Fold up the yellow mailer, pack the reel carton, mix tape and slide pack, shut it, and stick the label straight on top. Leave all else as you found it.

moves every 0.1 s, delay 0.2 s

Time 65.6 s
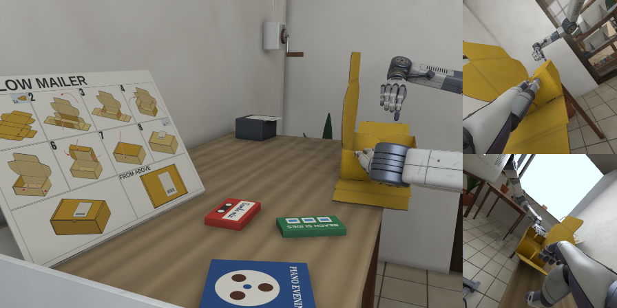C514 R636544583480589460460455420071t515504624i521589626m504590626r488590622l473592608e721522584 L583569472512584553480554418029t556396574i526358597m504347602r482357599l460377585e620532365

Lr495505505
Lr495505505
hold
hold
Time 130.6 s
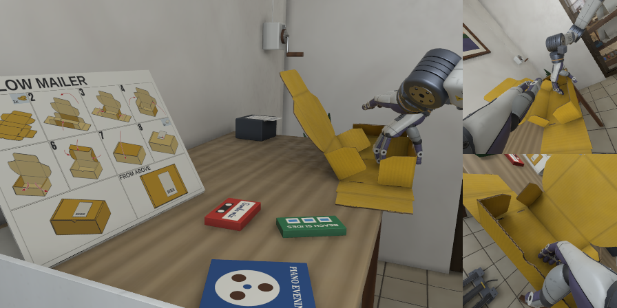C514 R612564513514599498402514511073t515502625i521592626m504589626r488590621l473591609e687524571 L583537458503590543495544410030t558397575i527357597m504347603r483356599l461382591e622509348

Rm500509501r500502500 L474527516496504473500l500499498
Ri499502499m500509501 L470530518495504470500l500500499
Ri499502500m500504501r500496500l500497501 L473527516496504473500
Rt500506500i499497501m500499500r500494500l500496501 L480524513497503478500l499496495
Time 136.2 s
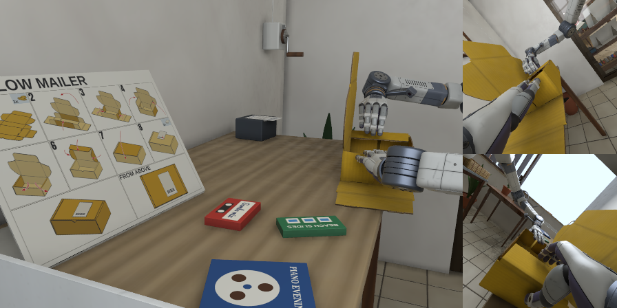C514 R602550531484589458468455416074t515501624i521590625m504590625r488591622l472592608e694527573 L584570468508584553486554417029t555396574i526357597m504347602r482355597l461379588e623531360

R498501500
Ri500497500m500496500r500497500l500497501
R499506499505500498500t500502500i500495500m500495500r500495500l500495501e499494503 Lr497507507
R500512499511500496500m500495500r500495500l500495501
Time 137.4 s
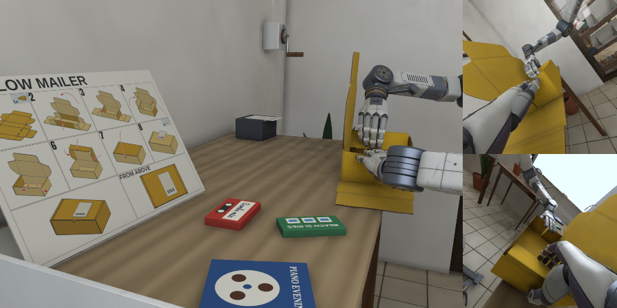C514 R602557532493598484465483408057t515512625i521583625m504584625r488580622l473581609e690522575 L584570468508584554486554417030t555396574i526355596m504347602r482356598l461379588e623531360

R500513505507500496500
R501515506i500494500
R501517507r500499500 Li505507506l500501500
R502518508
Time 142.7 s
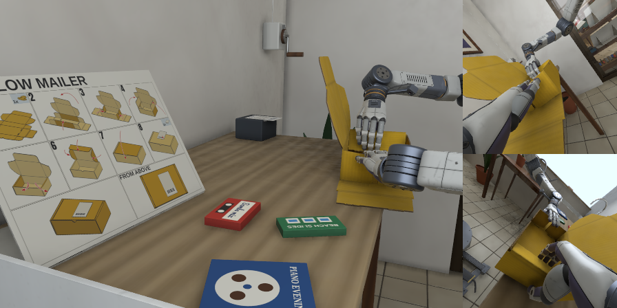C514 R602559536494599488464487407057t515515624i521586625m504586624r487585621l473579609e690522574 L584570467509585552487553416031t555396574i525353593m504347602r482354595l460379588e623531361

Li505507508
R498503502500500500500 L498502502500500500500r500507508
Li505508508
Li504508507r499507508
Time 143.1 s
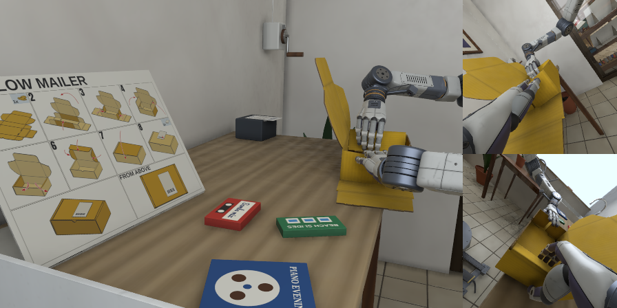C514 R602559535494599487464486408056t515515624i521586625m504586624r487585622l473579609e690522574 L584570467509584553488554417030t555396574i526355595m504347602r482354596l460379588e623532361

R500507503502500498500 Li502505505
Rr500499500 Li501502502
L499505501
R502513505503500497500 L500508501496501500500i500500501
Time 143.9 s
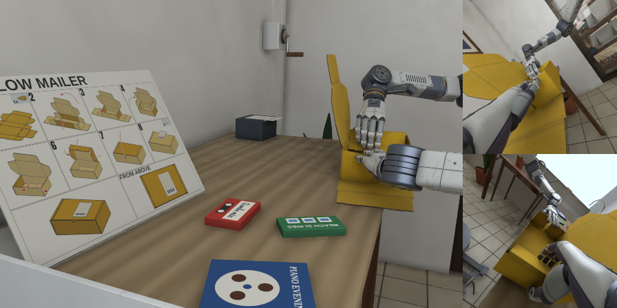C514 R602559536494599489464487407055t515515624i521585625m504585624r487584622l473579609e690522574 L584570468508585552487553416029t555396574i526357597m504347602r483355597l460379588e623531361

Lr499506507
Li503505505r499507508
Li504505506
R498502502500500500500 L498502502500500500500r500508509
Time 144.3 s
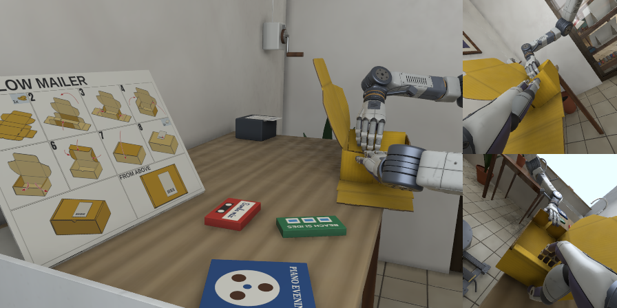C514 R603560536495599489464488407055t515515624i521585625m504585624r487584621l473579609e690522574 L584570468508585552487553416030t555396574i525356595m504347602r482353595l460379588e623531361

Li504505506r500509510
Ll500501500
Rr500499500
Li501501502
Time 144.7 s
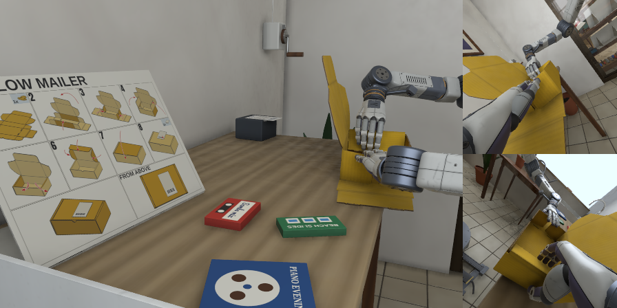C514 R602559536493599487464486408055t515514624i521584625m504584625r487583622l473579609e690523574 L584570468508584554487554417029t555396574i528358599m504347602r482356599l460379588e624532361

Li501501501l499496495
R502512503502500497500 L501509500496500499500i500502502r499504504
R504518504503499496500 L503514499494501499500i500503503
R504520504504499496500i500495500 L503516499494501500500i501502502
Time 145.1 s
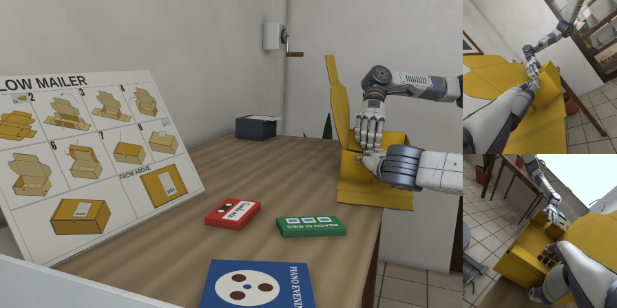C514 R602559536494599488464487408055t515514624i521583625m504584625r487583622l473579609e690522574 L584569468508584553487554417029t555396574i527357598m504347602r483358601l461380589e623532361

Li502502502r499502502
Rr500499500
R503516504 Li504503503r500503503
Li504504503r500503503
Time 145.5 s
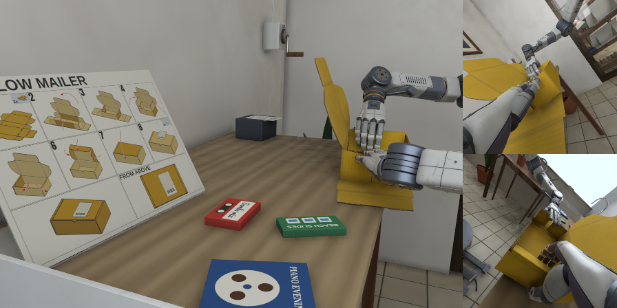C514 R602560536495599489465488407053t515515624i521583625m503583624r487583622l473579609e690523574 L584569468509585552487553416030t555396574i525355595m504347602r482356599l460380588e623531361

Li504504504
Li504505504
R498502502500500500500 L498502502500500500500i505504503
Li505504503
Li504503501
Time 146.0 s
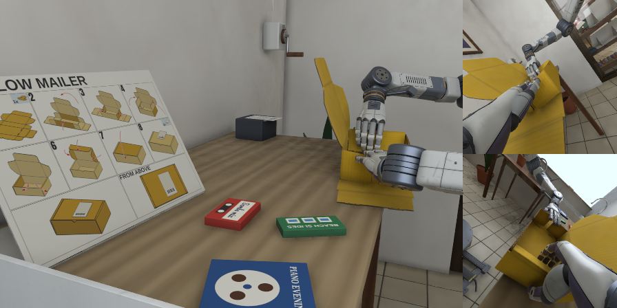C514 R602560536494599489465487407053t515515624i521583625m503583624r487583622l473579609e690523574 L584569468509584553487554417030t555396574i527355596m504347602r482356599l460380588e623532361

Li502501498
L500503500i501499497
R501508503501500498500 L500503500498500500500i499499499r500501502
R503514504503500497500 L501508500496501501500i497499501
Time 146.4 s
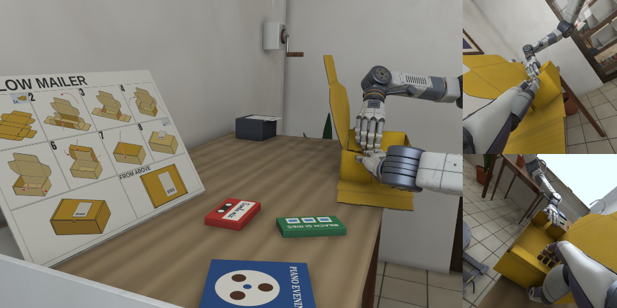C514 R602559536494599488465487407055t515514624i521583625m504583625r487582622l473579609e690523574 L584570468509584553487554417029t555396574i530358596m504347602r482357599l460379588e624532361

R505518504504500496500 L502511500495501501500r500501501
R504518504 Li498500500
Li500503503
R503515504 L500509501i501503504r500503504
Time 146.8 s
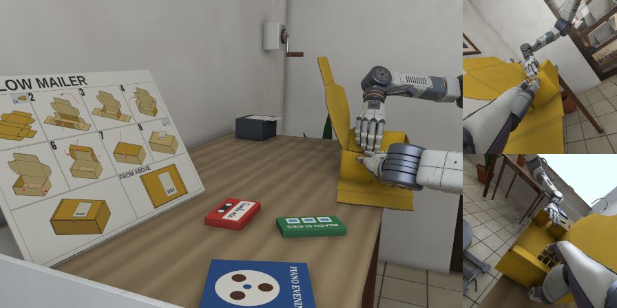C514 R602560536495599490465489407053t515515624i521583625m503583624r487582621l473579609e690523574 L584570467508586551486552415031t555396574i526353593m504347602r482354596l460379588e623531361

Li501502503r500504505
hold
Li502504505
R498502502500500500500 L499501501500500500500i502504506r500506506
Li502505506r500506507
R499503502 Li501507508
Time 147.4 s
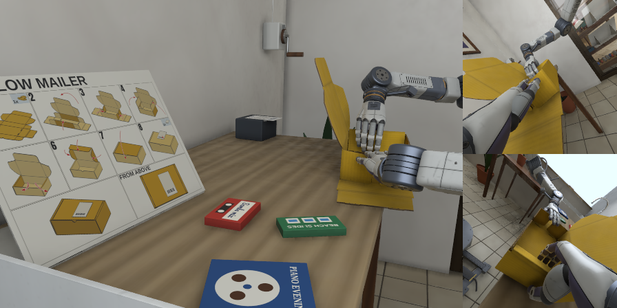C514 R602560536494599489464488407054t515515624i521584625m503583624r487582621l473579609e690523574 L584570468508585552486552416031t555396574i526353593m504347602r482355597l460379588e624532361

L499504501i501505506r500503503
Li501504505r499502502
R501506502
R503511503502500497500 L500508501497500500500
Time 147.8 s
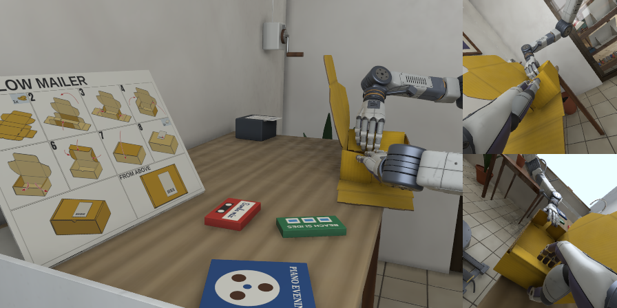C514 R602559536494599489465487407055t515513624i521583625m504583624r487582622l473579609e690523574 L584570468508585552486553416029t555396574i527357597m504347602r483358600l460379588e624532360

R505516504502500496500 L501512501496500500500i501503504r499500500l500501500
R504514503502500497500t500504500i500493500m500495500l500496500 L501512501r499500500
R501506501t500505500i500494500m500495500r500499500l500495500 Li502505505l500501500
Ri500494500m500495500 Ll499496495
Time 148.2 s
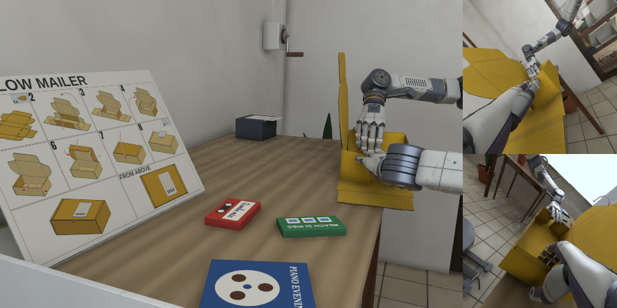C514 R604563537497600491464490407047t515516624i521578625m504579625r487582622l473577609e690524574 L584570468508585552486552416031t555396574i526354594m504347602r484355597l461382591e623532361

Rt500504499i500495499m500496500l500496500 Lr497502502
Rt500504499i500495499m500496500r500499500l500496500 L501510500i503505505
Ri500495500m500496500 Lr497503504
Rt500504500i500495500l500498500 L499501500500500500500i504505506
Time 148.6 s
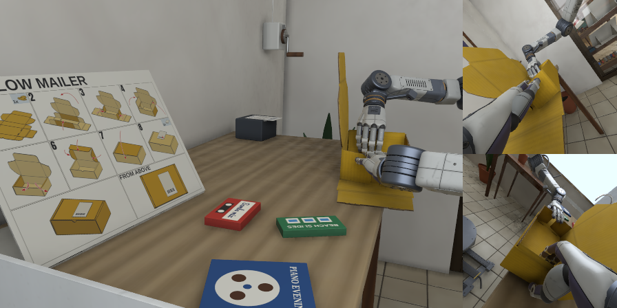C514 R604564537497600491464491407037t515521624i521573625m504574625r487581622l473572609e690524574 L584571468508585552486553416030t555396574i525357596m504347602r483354596l460380589e624532361

Rt500506500i500495500m500496500r500499500l500498500 Li504504505r497504505
Rt500508499i500495499m500496500l500497500 Li503504505r498505505
Rt500510498i500494499m500496499r500498500l500497500 Li502502502
Rt501511498i500494499m500496499l500497500 Li501502502
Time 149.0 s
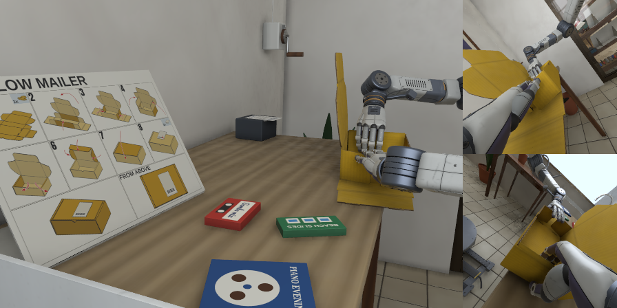C514 R604564537497600491464491407031t515523624i521569625m504570625r487580622l473569609e690524574 L584570468508584553487554417028t555396574i528359599m504347602r482355598l460380588e624533361

Rt501512498m500496500r500498500l500497500
R499500498t501513497i499495499m500497500r500498500 L501506500i501501501
R498497496499499501500t501514497i499495500m500497500r500498500l500497500 L503509499496501500500i501500500
R498496495t501515496i500494499m500496499r500498500 L504511499495501500500i501500500
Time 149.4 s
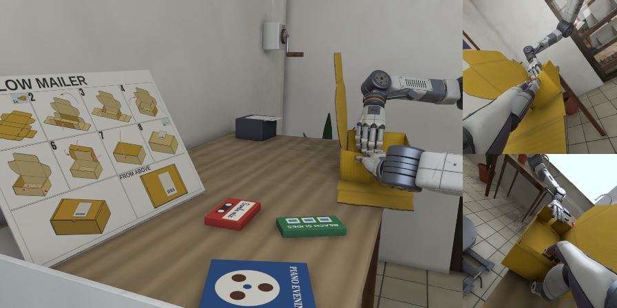C514 R604564537497600491464491407022t515527623i521564624m504565624r487577622l473566609e691524574 L584570468508584553487554417029t555396574i528358599m504347602r482356598l460380588e624532361

R498497495t502516496i500494499r500497500l500498500 Li501501501r499502503
Rt502519495i500494499m500496500l500498500 L502510499
Rt502519495i500495499m500497500r500497499l500498500
Rt502520494i500495499m500497500r500497499l500497500 Li504503504
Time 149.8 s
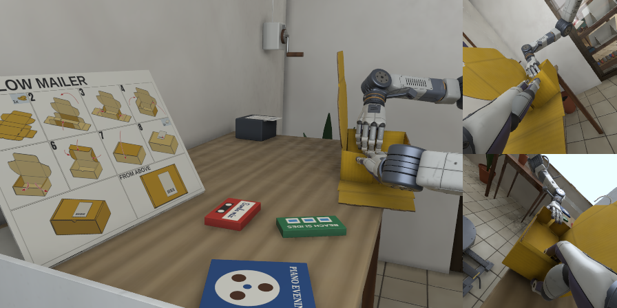C514 R604562537496600491465490407016t515530623i521559624m504561624r487575622l473563609e690523574 L584571468508585552486552416030t555396574i525355595m504347602r484353595l460379588e624532361

Rt503521493i500494498m500496499l500497500 Ll500497496
R498500496498500500500t503522492i500493498m500496499r500498500l500497500 Li505504505r496505506
R499500497497500501500t503523492i499492498 L501509500i505506507l500497495
R499500497495500501500t503523491r500498500 Ll500497495
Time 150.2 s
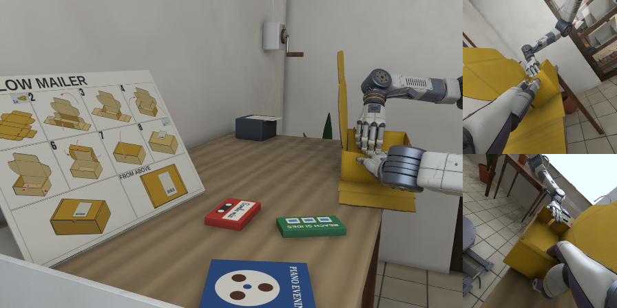C514 R604562537496599491465490407010t515532623i521557624m504558624r487572621l473560609e690523574 L584571468508585552486553416031t555396574i525354593m504347602r484353595l460379588e624532360

R499500497495499502500t503524491i499493498m500496499l500498500 Li505507508r495506506l500497494
R498500498495499502500t504525490i500492497r500498500l500497500 Lr495506507l500497494
R499500498496500501500t504525490i500491497m500495499r500498500l500498499 Lr494507508l500497494
R499500498496500501500t504526489r500498500l500497499 Li505506507r494508509l500497493
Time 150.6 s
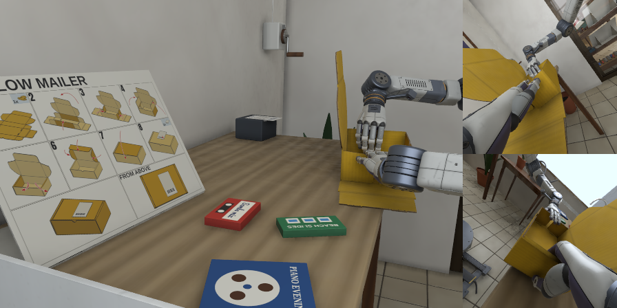C514 R604562538494599485465484408005t515535623i520554624m504556623r487570621l473559610e692525574 L584570468508585552487553416030t555396574i526355595m504347602r484353595l460379588e624532360

Rt504527488i500491496r500498500 Li505507507r494510510l500496493
Rt504528487r500497500 Li505507507l500497493
Rt504529486i499490495m501495497 Li505506507l501497495
Rt504530486r500497500 Li505506506r494508508l501497496
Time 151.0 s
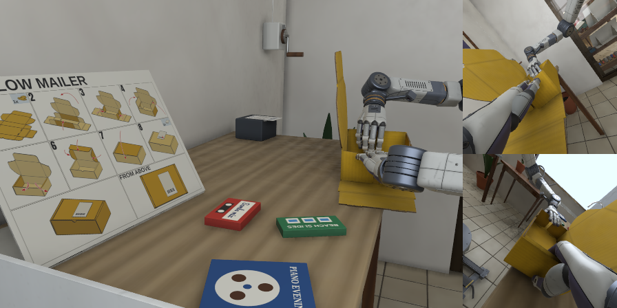C514 R604562537494598483466482408004t515535623i521554624m504555624r487567621l472558609e692525574 L584570468508585552487553416029t555396574i526358598m504347602r483355597l459377583e624532360

Ri499489495r501497500 Li505505506r494508508
Ll502498498
Rr500497500l501497499
R498502498500500500500 Li505505505l502498499
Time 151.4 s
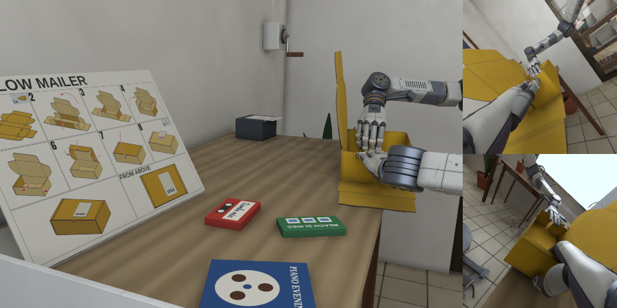C514 R604562538494598483466482408004t515535623i521554624m504555624r488563621l473558609e692525574 L584570468508585553487553416030t555396574i527355596m504347602r483356598l459377581e624532360

R498504499r500498499 Lr494507507
R498506500501499499500m500494497r500497499l500498499 Ll502498500
R499507501501499499500 Li504506506r493507507
R499507501502499499500t504528487r500499500 Ll503499500
R499507501r500499500
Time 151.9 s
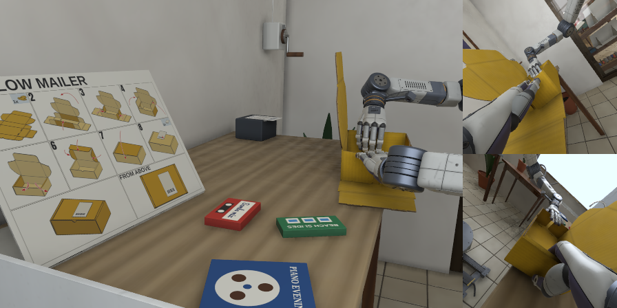C514 R604564538495599485467484407004t515536623i521555624m504556624r488560620l473558609e691525573 L584570468508585553487553416030t555396574i527356597m504347602r483355598l459376582e624532360

R499506501501500500500 Ll503500500
Lr494507507l503500500
R499506501
R499506501500500499500
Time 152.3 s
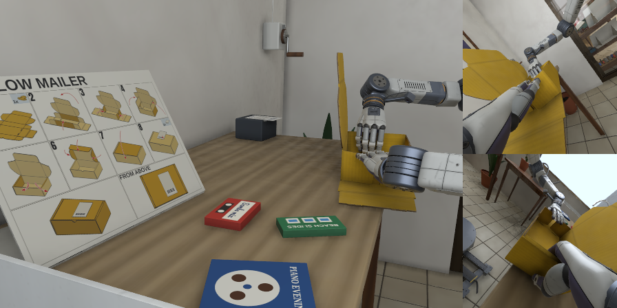C514 R604565538495599486468486406004t516537623i521556624m504556624r488558620l473558609e691525573 L584570467508585553487553416029t555396574i527358598m504347602r482356598l459376583e624532360

Ri499487494m501492496l500499500 Ll504501502
Lr493506506l504501503
Li504504505l504500501
R499507501 Ll504501502
R499508502498500500500t503526488l500498500 Li504504505l503500501
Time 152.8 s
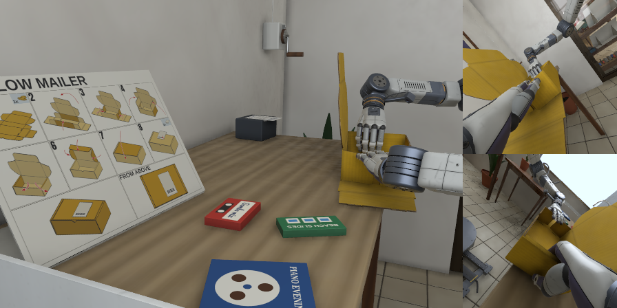C514 R604565538495599487468486406004t516537622i520556624m505556624r488558620l473558609e691525573 L584570467508585553487553416029t555396574i527357597m504347602r482355598l460376584e624532360

R499509502497500500500 Li504504505l503500501
R500511502496500501500 Li504506506r494505505l502500499
R500512502496501501500
R500513503496501500500m500491496l501497499 Lr494505504
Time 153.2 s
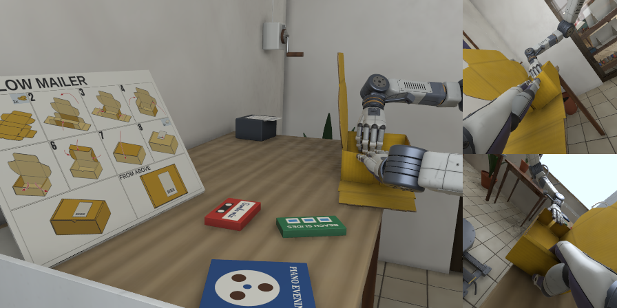C514 R604565538494599484469483407004t516537622i520556624m505556624r488558620l472558609e691526573 L584570467508584553487553417031t555396574i527354595m504347602r482356599l461377586e624532360

R500513503496501499500
Rt504527487i500485494m500494498l500497499 Li504504504
R500513502498501499500 Li504504504l501499498
Lr494504504l501499497
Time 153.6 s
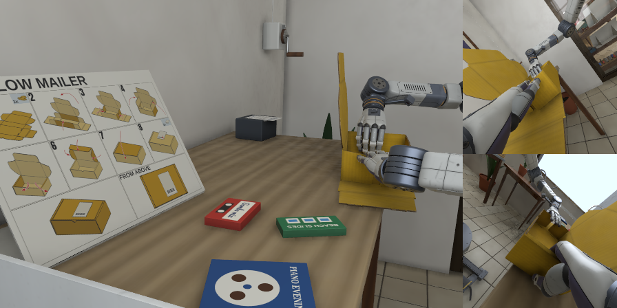C514 R604565538492598480469478407004t515537622i520556624m504556624r488558620l472559609e692527573 L584570467508585553487553416029t555396574i527357597m504347602r482357599l461378587e624532360

Lr495503504l501499497
R499513502 Li504504505l501499497
Ll501498496
L501510502i504504505r495504504l500498495
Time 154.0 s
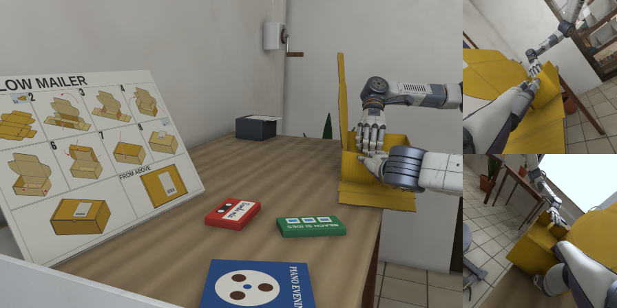C514 R604565538492598480470479407003t515538622i520556624m504556624r488559620l472559609e692527573 L584570467508585553487553416029t555396574i527357597m504347602r482354597l461378587e624532360

L502502504l500497494
L502491507i504504505l500496493
L502477507i504505505r496504504l500495492
R500513502 L502465506496499501500i504506505r498503503l500499498
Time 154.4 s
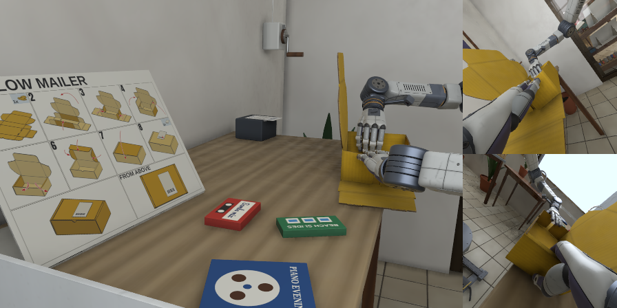C514 R604565538492598480470479407003t516538622i520556624m504556624r488559620l472559609e692527573 L585569468509585551487552416029t555396574i527358599m504347602r479356599l460376582e623531360

L506465510494493500500i501500500r503499499l500502504e490472489
L513471516492487499500i497496496r505497497l500503506e487465489
L518476521491484498500i496495495
L520477521491483498500r502498498
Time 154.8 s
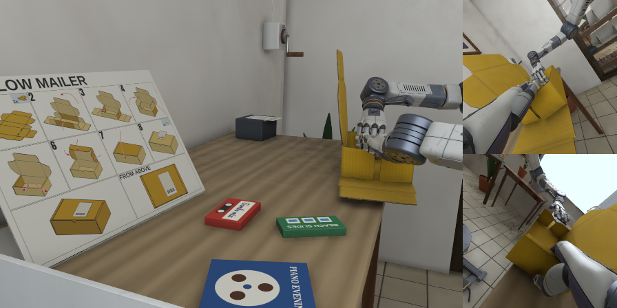C514 R604565538492597479469478407003t516538622i520556624m504557624r488559620l472559609e692527573 L588556471505589545494545411028t555396574i530359600m504347602r480357600l461375583e619522357

L519480521492484497500i499499498e489487507
L519482521492484497500e491503515
L519482523491482498500e489516526
L523477529488477498500e481520545
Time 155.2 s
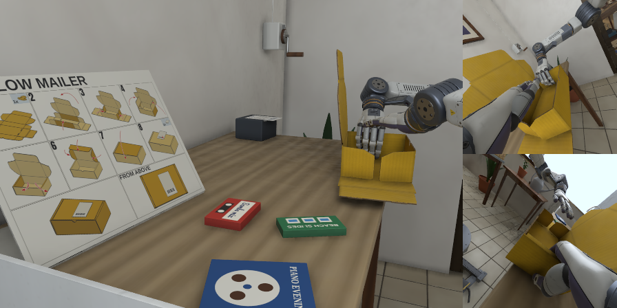C514 R604565538492597479469477408003t516538622i520556624m504557624r488559620l472559609e692527573 L597547479499594535515535407029t555396574i527357597m504347602r482355598l461377584e615515359

L527470534487472497500e472515568
L528468536486471497500
L524473530488475498500
L514484519492485499500
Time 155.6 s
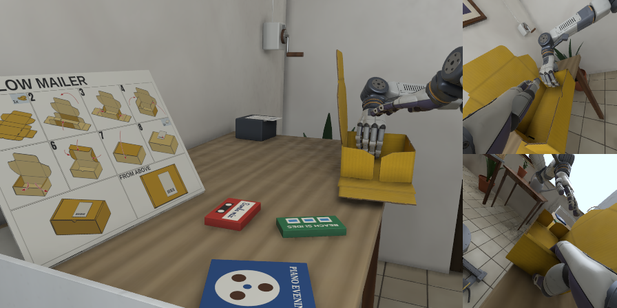C514 R604565538492597479469477408003t516538622i520556624m504557624r488559620l472559609e692527573 L607537489493598518546519414029t555396574i527357597m504347602r482355598l461377585e606521382

L504495507
hold
hold
hold
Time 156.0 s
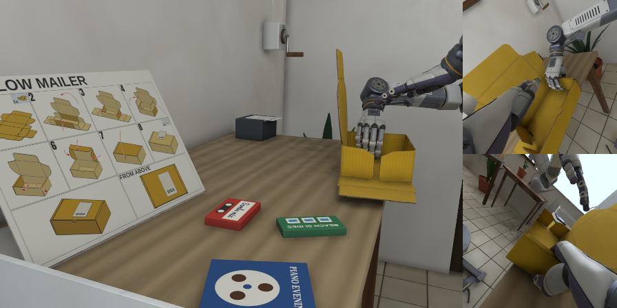C514 R604565538492597479469477408003t516538622i520556624m504557624r488559620l472559609e692527573 L611533493492599510558513420029t555396574i527357597m504347602r482355598l461377585e602519396

Lt506503502i499502503m500501501
Lt521524515i498511512m500509508r501503503l500501501
Lt519553534i496520519m500522517r503514512l502503504
Lt492580545i496528521m500532518r504520516l506510511
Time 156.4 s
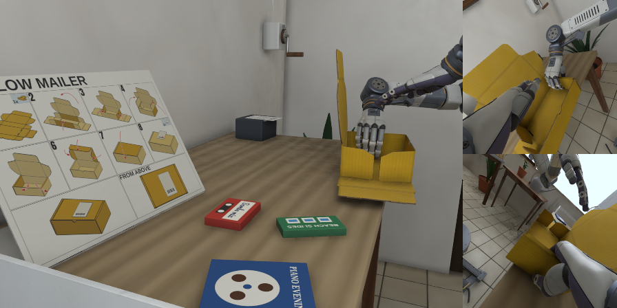C514 R604565538492597479469477408003t516538622i520556624m504557624r488559620l472559609e692527573 L611533493492599510558513419032t564402578i526360601m504349605r482356598l461377585e602519396

Lt447590535i496527516m500532514r504532519l509515515
Lt443564517m500522507l508513511
Lt464534502i499507503m500513503r501516506l505507505
Lt487514497l502503502
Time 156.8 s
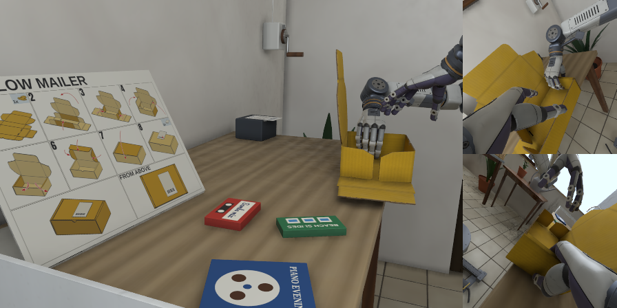C514 R604565539492597479469477408003t516538622i520556624m504557624r488559620l472559609e692527573 L611533493492599510558513419094t531499626i521392623m504387625r487388620l469391599e602519396

L499501502t493500500i500503501m500505500r500504501l502504503
L506504519499494499500t495496500i500512501m500513499r500512500l502511506
L516508543498487498500t497497501i500504501m500503500r500507500l501507504
L524512562497482497500t499487502i500506501m500504500r500506500l500505503e505502588
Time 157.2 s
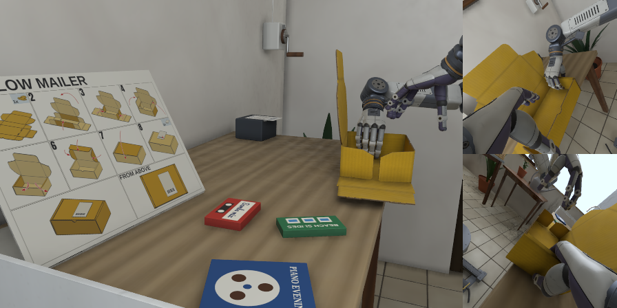C514 R604565538492597479469477408003t516538622i520556624m504557624r488559620l472559609e692527573 L611533494492599510558513420096t517509624i521396625m504395626r487395622l472396602e602520399

L526513568497480497500t500495500i500503500m500505500r500503500l500500501e507485590
L522516559497482498500i500503500m500504500e507475573
L515520545498486499500t500502499m499500500l500502501e511483554
L507526528499491499500t500487501i500506501m500504500e511500529
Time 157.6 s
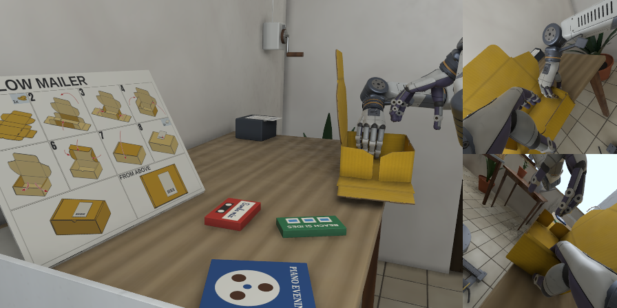C514 R604565539492597479469477408003t516538622i520556624m504557624r488559620l472559609e692527573 L622538518494600504578507437080t515500625i521405626m504404625r487405622l472403606e605516431

L500528514t500499500i500499500m500501500
L496526504t500490500i500504500m500503500
L496522502t500507499i500498499m500499500
L498518500m500500499
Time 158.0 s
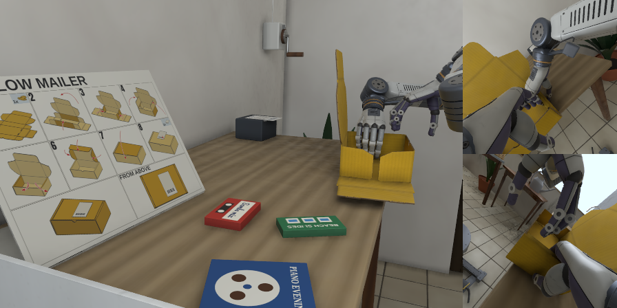C514 R604565539492597479469477408003t516538622i520556624m504557624r488559620l472559609e692527573 L624546526494600502582506444074t515495625i521407626m504406625r487405621l472404607e608517438

Li501499500m500499500
Lm500501500
Lm500500501
L495514500
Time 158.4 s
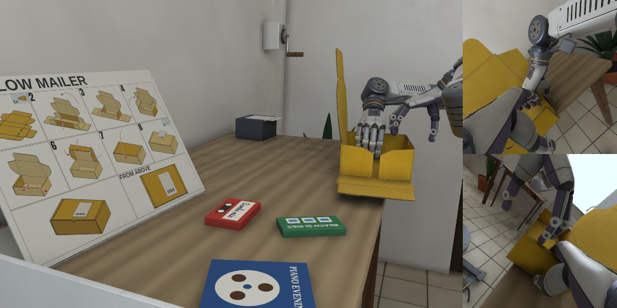C514 R604565539492597479469477408003t515539622i520557624m504557624r488559620l472559609e692527573 L625548526491599506582510444080t515500625i520405625m504405625r487405621l472404607e608518438

Li502501501
Li502502501
Rt503519492i500488495m500494497l501498500 L495512500t500496500i501506501m500504500r500505500l500504502
R499508499503500498500t501507498i500496499m500498499l500499500 L494500501i500505500m500504499
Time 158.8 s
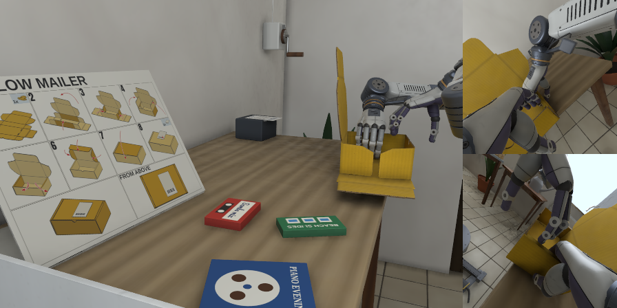C514 R604565539492597479469477408003t515539622i520557624m504557624r488559620l472559609e692527573 L625548526491599506582511444081t515501625i521405625m504405626r487405621l472404607e608519438

R498504498507501497500t500499500i500501500m500501500r500501500l500501500 L494487501t500499500i500502500m500499499
R498499498509501496500t500497500i500503500m500503500r500503500l500502500 L494480501497501497500t500492500i500506500m500501499
R498493498508501496500t500495500i500505500m500505500r500506500l500502500 L494478496499503499500t500482500i500510501m500505500
R499478498505500498500t499481501i500518500m500516500r500517501l500515500 L489481476501509501500t501476498i500513500m500508500e485489470
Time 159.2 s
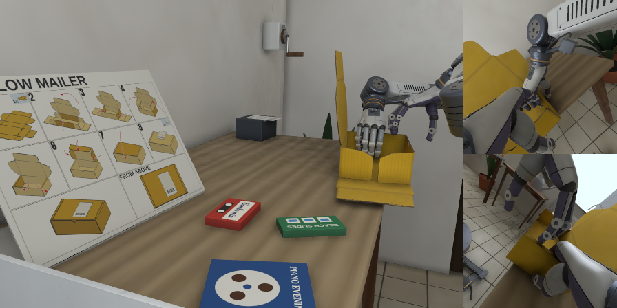C514 R604565538494599484468483407006t515537622i520558625m504558624r488559620l472560609e691526573 L623545526493600503582507444075t515498625i521408625m504407625r487410621l472408608e608516439

R499466499t500468502i500524501m500528501r500523502l500526500 L481482455504516503500t500506500i500497500m500501501e478491438
R498458500501500500500t500474502i501524501m500523501r500519502l500526499 L474482441506521505500e478493412
R498457499501500499500i501514500m500514500r500514500l501514499 L473485438506523505500t499516500m500497500e487494403
R499458499 L473485439506523505500e498491399
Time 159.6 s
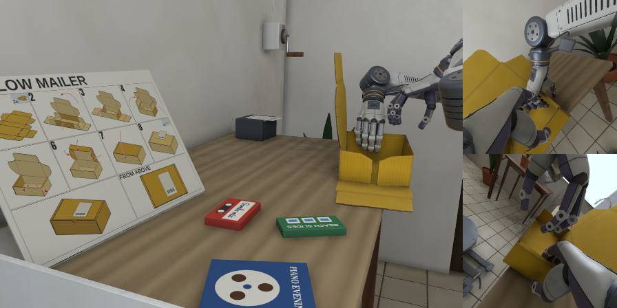C514 R604556538496599490467490406052t515513624i520579626m504581625r488580622l472581610e689520575 L617537516491599507573511432057t516486625i521415626m504412626r487410621l472408608e601513419

R499462497501500499500m500502500l500502499 L472487440507523505500e510489396
R496479480501501500500 L470493442509524504500e524489394
R493499461501502500500 L468502443512525503500e536485400
R492513456501502499500 L471505451512522502500e537481419
